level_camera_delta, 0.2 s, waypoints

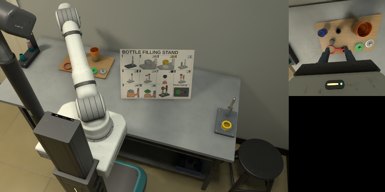R -435 1095 1282, 0 100 -1, 96 0 -28, 47. Base. Camera 1246, 1 78 62, 100 -1 0

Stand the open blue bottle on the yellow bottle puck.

R468512540501500500500 B500500500
